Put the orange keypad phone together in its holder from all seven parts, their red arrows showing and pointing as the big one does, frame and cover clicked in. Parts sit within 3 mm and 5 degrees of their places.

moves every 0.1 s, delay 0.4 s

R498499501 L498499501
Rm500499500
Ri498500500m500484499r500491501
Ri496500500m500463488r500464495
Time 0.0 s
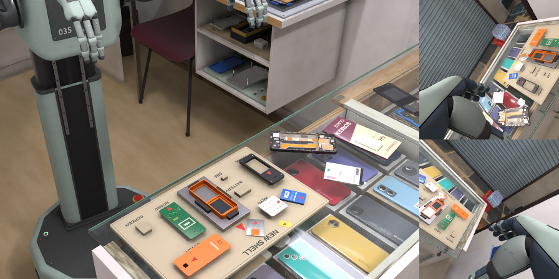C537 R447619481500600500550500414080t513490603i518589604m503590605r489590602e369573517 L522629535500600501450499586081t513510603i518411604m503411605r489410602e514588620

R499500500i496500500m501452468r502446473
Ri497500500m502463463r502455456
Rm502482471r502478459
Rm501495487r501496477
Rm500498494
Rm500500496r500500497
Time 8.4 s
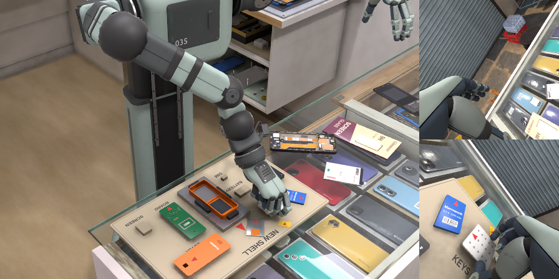C537 R536703455499600499567500426024t513514591i513564591m505537560r492534553e464612476 L597629520500600501450499586081t513510603i518411604m503411605r489410602e589588605

R498492501m500500497r500500498
hold
Rm500500498r500500498
hold
R498498500500501500500m500501498r500501498
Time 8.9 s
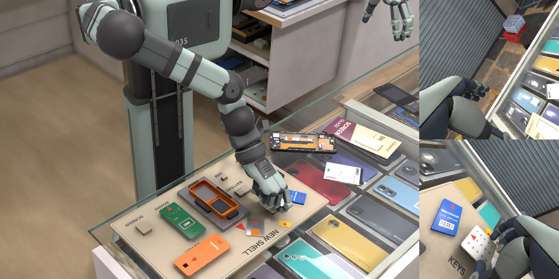C537 R536700455499600499567500426024t513514591i514564592m505537556r492534551e463611476 L597629520500600501450499586081t513510603i518411604m503411605r489410602e589588605

R495493501500509501500
R491487503499519503500
R484487506499527504500
R476489509499532504500r500501499
R469494511500534505500e522492515
R464497512500534505500e523487519
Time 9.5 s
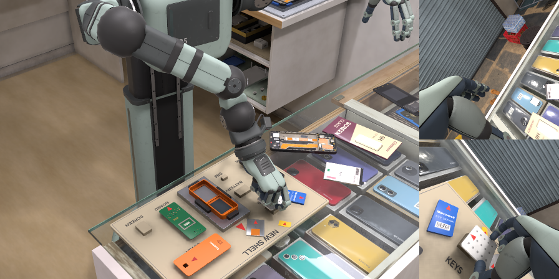C537 R534697456497600499556501417024t513514591i514564592m505538553r492535548e466609477 L597629520500600501450499586081t513510603i518411604m503411605r489410602e589588605

R462499512501535505500e522483522
R461499512501535505500e520484523
R461500512502535504500e516486521
R462500511502534504500e512488518
R467501509503534504500e510494512
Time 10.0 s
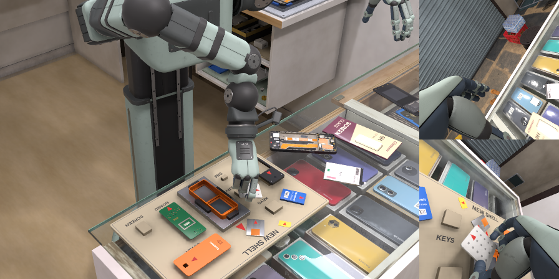C537 R519694461490599503500503400024t513514591i514564592m505538553r492536547e476602486 L597629520500600501450499586081t513510603i518411604m503411605r489410602e589588605

R473502508503534504500e509500508
R482502505503529503500e507505502
R489502503502522502500e504507498
R494501502502512501500
R496500501501504500500
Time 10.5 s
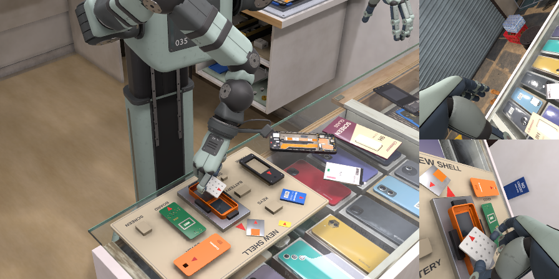C537 R502695467489598514441505419024t513514591i514564592m505538553r492536547e482597494 L597629520500600501450499586081t513510603i518411604m503411605r489410602e589588605

R498500501
R499500501500500500500
hold
hold
hold
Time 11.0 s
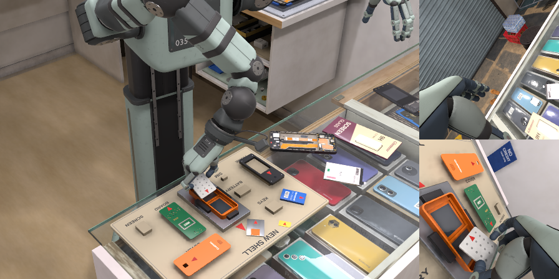C537 R499695468491598519426506433024t513514591i514564592m505538553r492536547e483598493 L597629520500600501450499586081t513510603i518411604m503411605r489410602e589588605

hold
R499500501494500495500
R501501502490500490500
R500502502492500492500
R500502501
R499502500
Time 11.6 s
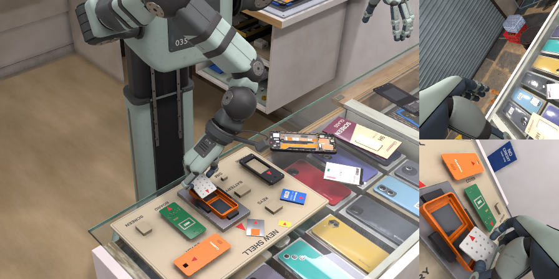C537 R499695468491598518426506433024t513514591i514564592m505538553r492536547e482598493 L597629520500600501450499586081t513510603i518411604m503411605r489410602e589588605

R499502500
R498502500
R497501499
R498502500498500502500
R499503501496500504500
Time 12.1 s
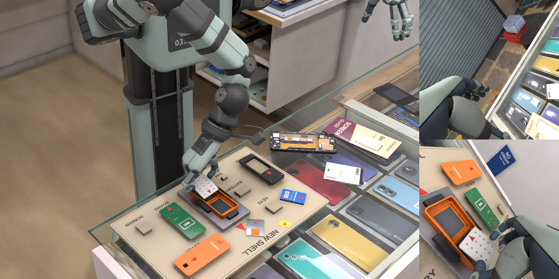C537 R500697468499600509426506433024t513514591i514564592m505538553r492536547e481597492 L597629520500600501450499586081t513510603i518411604m503411605r489410602e589588605

R500504502496500504500
R500504501497500503500
R500503500
R500502499t500504499i500496499
Rt500501500i500499500
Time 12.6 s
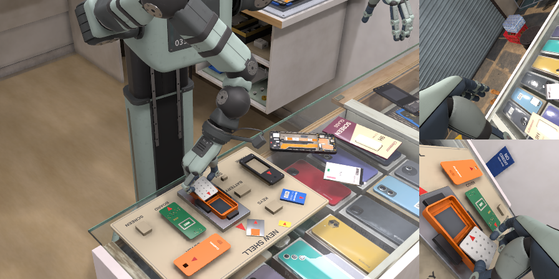C537 R500698468496600506426501432024t513514591i514564592m505538553r492536547e484600494 L597629520500600501450499586081t513510603i518411604m503411605r489410602e589588605

Rt500499500i500501500
hold
Rt500498500i500502500
hold
Rt500497500i500503500
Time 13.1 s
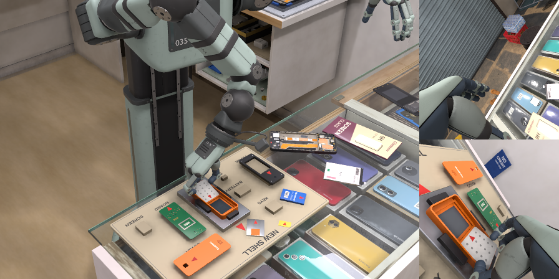C537 R500700468494600504426498433024t513514591i514564592m505538553r492536547e486601494 L597629520500600501450499586081t513510603i518411604m503411605r489410602e589588605

Rt499498500
Rt500499500m500500501r500500501
Rm500499504r500499504
Ri499501500m500500505
R498497500m500500505r500499505
R498495500m500500505r500499505
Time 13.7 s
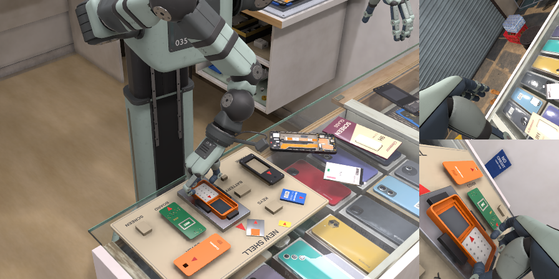C537 R500700468494600504426498432029t513511591i514568592m505538553r492536547e486601494 L597629520500600501450499586081t513510603i518411604m503411605r489410602e589588605

R498492501m500500504
R499491501m500499504
R499493501r500500501
Rr500500501
hold
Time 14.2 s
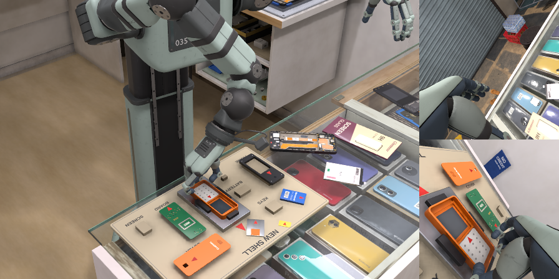C537 R500698468494600504426498433029t513511591i513569592m505537560r492534554e485600495 L597629520500600501450499586081t513510603i518411604m503411605r489410602e589588605

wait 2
R500498499500491499500t500502500i500498500
R503496497500480499500t500503500
R506494493500472499500t501507499i501494499m500500498r500500498
R509495490500468499500t500501500i500499500m500501500r499500500
R512496487500467498500t500499500r500500501
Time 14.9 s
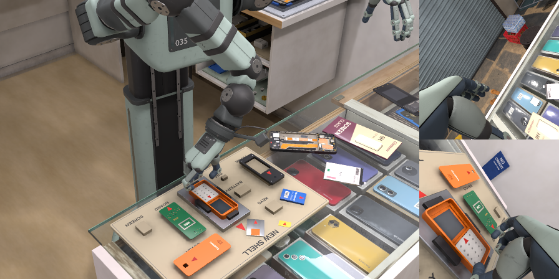C537 R500696468494600504427498432029t513511591i513569592m505536563r492534555e484598495 L597629520500600501450499586081t513510603i518411604m503411605r489410602e589588605

R514497485500466498500m500500501r500500501
R515498484500466498500
R516499484500466498500
R516500485500466498500
R515500485500466498500
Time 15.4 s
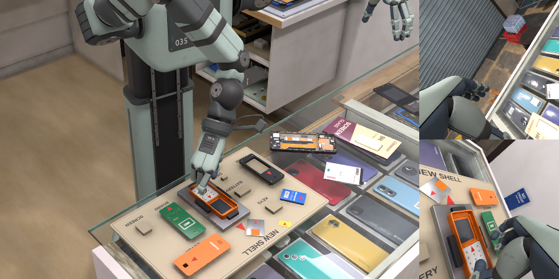C537 R506694462494600501472499404025t513514591i513566591m505537562r491534555e479592495 L597629520500600501450499586081t513510603i518411604m503411605r489410602e589588605

R515499484501466498500
R515499484501466498500
R515500484501465499500
R515501484501465499500
R516503484501465499500
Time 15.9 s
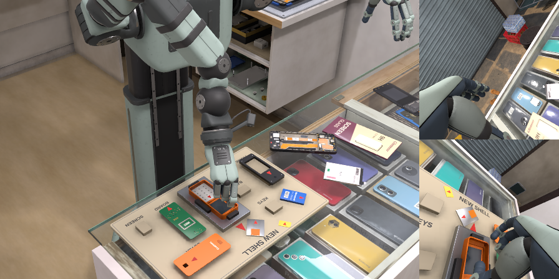C537 R515694454497600498533499406026t513513591i513566592m505537563r492534556e466591488 L597629520500600501450499586081t513510603i518411604m503411605r489410602e589588605

R516505484501465498500
R514508487501465498500
R510512489501467499500
R506515493500471499500
R503515496500478499500
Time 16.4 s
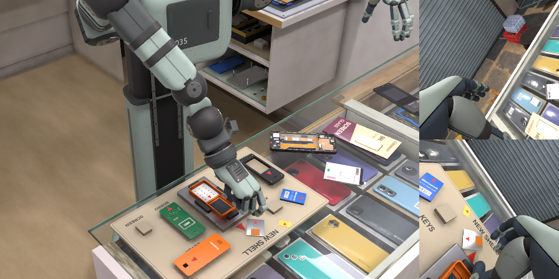C537 R523695444499600499582500443026t513513591i513566592m505537563r492534556e457598480 L597629520500600501450499586081t513510603i518411604m503411605r489410602e589588605

R501509499500487499500
R500503501
hold
hold
R499504500499500501500
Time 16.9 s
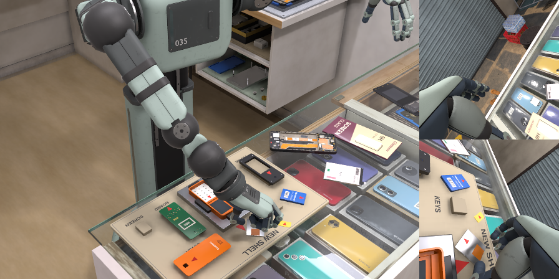C537 R527702440500600500599500490026t513513591i513566592m505537563r492534556e459610475 L597629520500600501450499586081t513510603i518411604m503411605r489410602e589588605

R499508500
R499508500499500501500
R498505500
R498502501
hold
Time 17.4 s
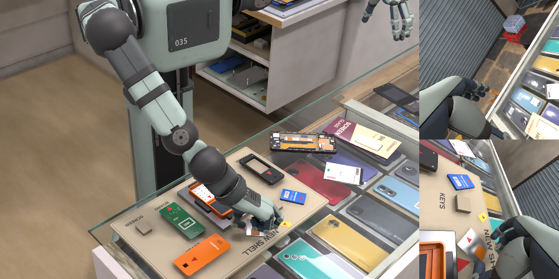C537 R528703440500600499600500492026t513513591i513566592m505537563r492534556e460611475 L597629520500600501450499586081t513510603i518411604m503411605r489410602e589588605

R499500501
Rt500502500i500498500
Rt501505500i501495500
hold
Ri501495500
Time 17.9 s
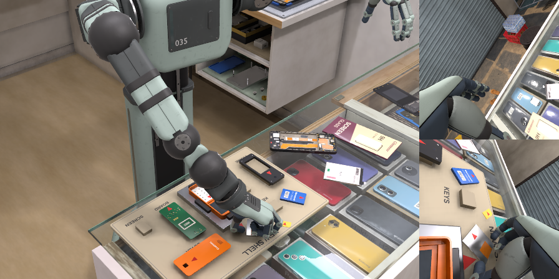C537 R527705440499600499600501492026t513513591i513566591m505537563r492534556e460612474 L597629520500600501450499586081t513510603i518411604m503411605r489410602e589588605

Ri500495500
Rt500497500i500499500
Rt499499499i500498499m500500499r500500499
Rt500502499i501497499m500500497r500500497
R499499500t500502499
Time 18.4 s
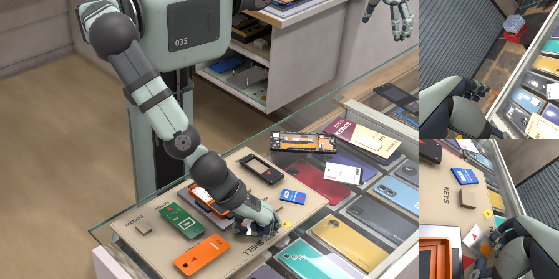C537 R528705440499600499600501492019t514517591i514561592m505537563r492534556e460612474 L597629520500600501450499586081t513510603i518411604m503411605r489410602e589588605

R499497500t500504499i500496499m500500497
R499494501i500495499m500500497r500500498
R499491501t500504499r500500498
R499489501i501494498m500500497r500500498
R499492501r500500498
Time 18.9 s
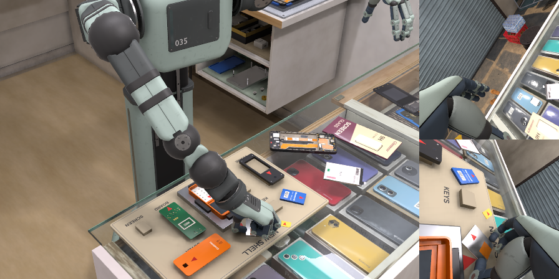C537 R527705440499600499600501492019t514516590i514560591m505537560r492534553e460612474 L597629520500600501450499586081t513510603i518411604m503411605r489410602e589588605

hold
Rm500500498r500501498
hold
R499498501500501500500
R498493502499509500500m500501499r500501499
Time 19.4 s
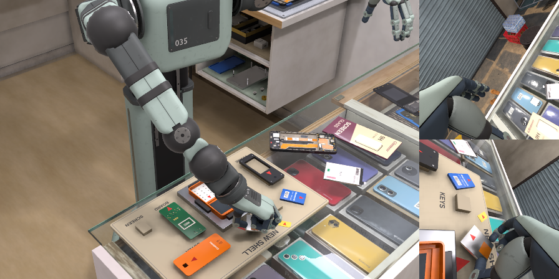C537 R527702440499600499600501492019t514517591i514561592m505537556r492534550e459609475 L597629520500600501450499586081t513510603i518411604m503411605r489410602e589588605

R496487504498519501500
R494485507497528502500e497477510
R491486509497532502500e501478512
R489490511498534502500
R488494511498534503500
R488497511498534503500
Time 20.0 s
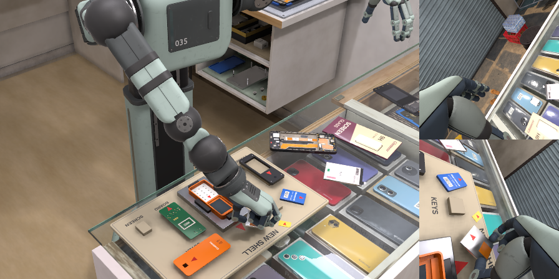C537 R526698441497600497595501468020t514517591i514561592m505538554r492536548e458602478 L597629520500600501450499586081t513510603i518411604m503411605r489410602e589588605

R488498511498534503500
R487499512499535503500
R487499511499535503500
R487499511500535504500
R487500511500535504500
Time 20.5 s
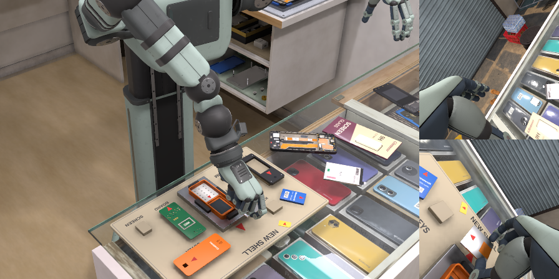C537 R521695447491600497559503419020t514517591i514561592m505538554r492536548e466594486 L597629520500600501450499586081t513510603i518411604m503411605r489410602e589588605

R487500511500535503500
R486500511500534503500
R486500511501534503500
R486501510502534503500
R488501509502534503500
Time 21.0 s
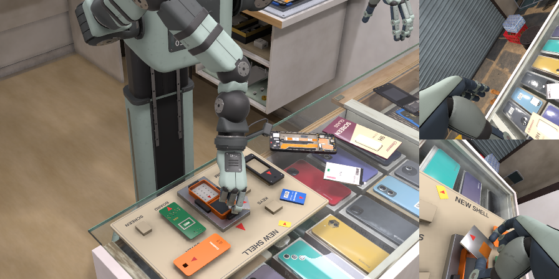C537 R514695453486599504499504400020t514517591i514561592m505538554r492536548e479595493 L597629520500600501450499586081t513510603i518411604m503411605r489410602e589588605

R490501507502534502500
R493502505502529502500e514516503
R495502503501522502500
R497501502501512501500
hold
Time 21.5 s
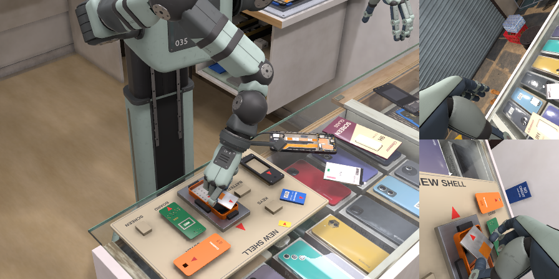C537 R509695458488598516441506420020t514517591i514561592m505538554r492536548e487603494 L597629520500600501450499586081t513510603i518411604m503411605r489410602e589588605

hold
hold
R498499500
hold
R498499499
